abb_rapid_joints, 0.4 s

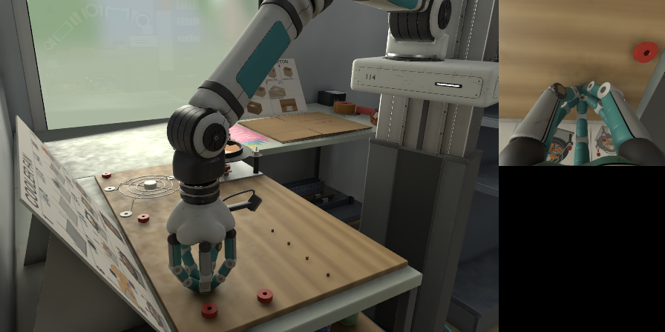R joints 0 73 60 0 48 -23, 735 -1 847, 0 0 -100, 92 39 0, 11, tips 0 -13 147, 14 -4 147, 9 12 147, -8 11 147, -11 -4 146. Torso joints 809. Base. Camera 1072 445 1243, -66 -67 -33, -71 70 1
MoveAbsJ [0.1,72.6,59.8,-0.2,47.6,-22.7], vmax, fine, tool0;
g_MoveTo 11.2;
Set_thumb [0.0,-12.5,146.7];
Set_index [13.6,-4.4,146.6];
Set_middle [8.6,12.3,146.6];
Set_ring [-7.6,10.8,146.6];
Set_little [-11.3,-3.5,146.0];
Set_torso [808.8];
Set_base [0.0,0.0,0.0];

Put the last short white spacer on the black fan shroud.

MoveAbsJ [0.6,71.0,62.2,-0.2,46.7,-23.1], vmax, fine, tool0;
g_MoveTo 0.0;
Set_thumb [0.0,-5.5,143.2];
Set_index [3.9,-1.1,141.2];
Set_middle [3.2,4.3,141.9];
Set_ring [-1.9,2.3,141.5];
Set_little [-4.0,-1.0,141.4];
